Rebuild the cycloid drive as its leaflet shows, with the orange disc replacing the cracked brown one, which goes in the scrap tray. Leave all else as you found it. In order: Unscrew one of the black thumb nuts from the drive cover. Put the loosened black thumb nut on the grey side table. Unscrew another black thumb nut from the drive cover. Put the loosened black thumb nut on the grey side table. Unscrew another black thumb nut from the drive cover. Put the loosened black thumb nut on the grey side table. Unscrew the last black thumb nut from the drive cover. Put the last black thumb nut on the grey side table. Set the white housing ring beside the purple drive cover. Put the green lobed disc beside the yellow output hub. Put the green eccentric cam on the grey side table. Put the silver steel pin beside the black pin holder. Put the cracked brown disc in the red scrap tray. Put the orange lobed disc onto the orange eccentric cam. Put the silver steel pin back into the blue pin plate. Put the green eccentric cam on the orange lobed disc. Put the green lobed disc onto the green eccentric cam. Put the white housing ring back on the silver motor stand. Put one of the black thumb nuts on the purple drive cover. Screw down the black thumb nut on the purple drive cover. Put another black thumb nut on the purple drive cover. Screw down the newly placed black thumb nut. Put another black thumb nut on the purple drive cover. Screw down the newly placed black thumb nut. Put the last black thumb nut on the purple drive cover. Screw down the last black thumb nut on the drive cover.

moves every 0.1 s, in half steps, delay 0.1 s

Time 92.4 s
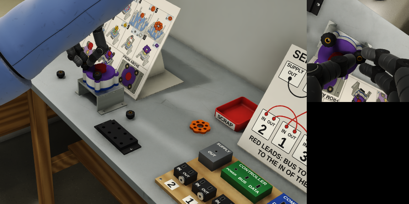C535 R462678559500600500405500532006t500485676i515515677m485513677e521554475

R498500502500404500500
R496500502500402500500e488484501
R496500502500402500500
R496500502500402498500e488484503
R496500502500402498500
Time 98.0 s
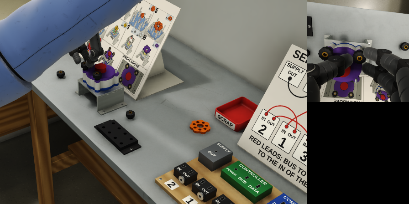C535 R462678558500600500441499581016t500480676i515518678m485518678e523557474

R494498499500594500500
R496498500500594500500e510518501
R496498502500590500500t500502500i500498500m500498500
R494500501500558500500t500504500i500495500m500496500
R496502500t500504500
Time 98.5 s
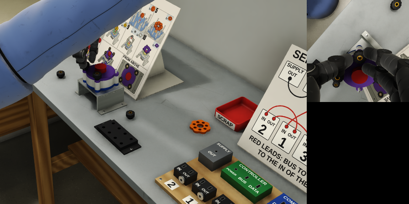C535 R461678558500600500525500597015t500480676i515518678m485518678e525561475

R498502500500498500500t500499500i500499500m500501500
R498502500500490500500t500503499i500497499m500498499
R498502500500462500500t500504498i500496498m500497499e498494498
R498500500500430498500
R500500498500412498500t500504499i500497499
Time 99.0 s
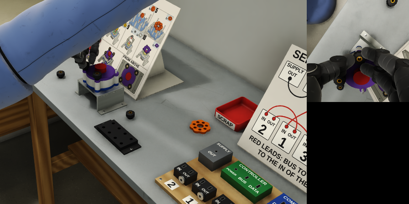C535 R461678558500600500521500598009t500484676i515515678m485515677e525562475

R500500500500406500500e495490493
R500500500500404500500
R500500500500406498500e492486497
R500500502500406498500
R498500502500406500500e492486499
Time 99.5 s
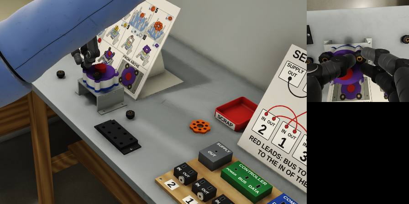C535 R462678558500600500440500580007t500485676i515515678m485514677e523557474

R498500502500406500500
R498500502500406498500
R498500502500404498500e490486499
R498500502500402500500
R498500502500404500500e488484501
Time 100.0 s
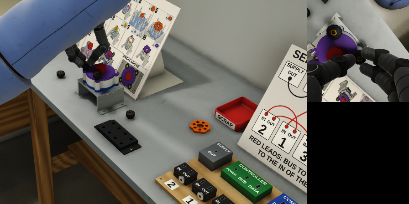C535 R462678559500600500400500503007t500485676i515514677m485514677e520553474

R498500502500404498500
R496500502500402498500
R496500502500402500500e488486501
R496500502500402500500
R496500502500402498500e486484500
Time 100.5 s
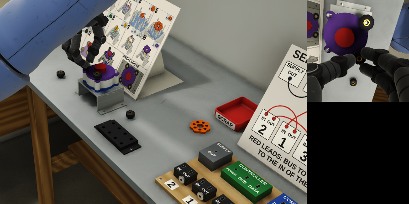C535 R462678559499600500436499423007t500485676i515514677m485514677e516548474

R496500502500402498500
R494500501500402500500e486482500
R494500499500402500500
R494500499500402500500e486482500
R494500499500404500500
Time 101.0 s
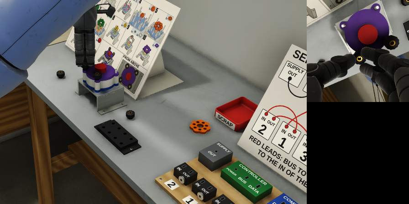C535 R461678560500600499523500403006t500485676i515514677m485514677e511542475

R496500498502404500500e486484498
R496500498502402500500
R496500498500402500500
R496500498500402500500e482484500
R496500498500402500500
